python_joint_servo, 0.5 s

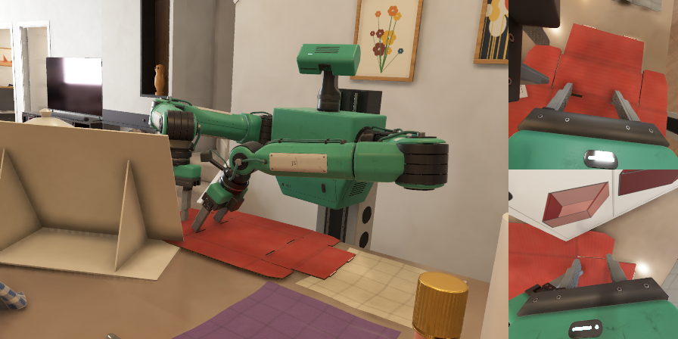R joints 99 13 -93 77 -84 88 -141, 658 8 971, 7 3 -100, 42 -91 0, 50. L joints 98 37 -99 109 98 -53 -7, 565 26 938, 12 -51 -85, -97 -23 0, 79. Torso joints 549. Base. Camera 1220 814 1286, -70 -68 -20, -70 71 6
right.servo_j([1.732, 0.229, -1.629, 1.342, -1.463, 1.528, -2.460])
right.gripper.move(0.050)
left.servo_j([1.708, 0.640, -1.722, 1.896, 1.709, -0.923, -0.117])
left.gripper.move(0.079)
torso.move(0.549)
base.move(0.000, 0.000, 0.000)

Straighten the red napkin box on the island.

right.servo_j([1.732, 0.231, -1.628, 1.341, -1.462, 1.528, -2.463])
left.servo_j([1.696, 0.598, -1.745, 1.914, 1.647, -0.904, -0.038])
left.gripper.move(0.080)
torso.move(0.548)
base.move(0.000, 0.000, 0.001)
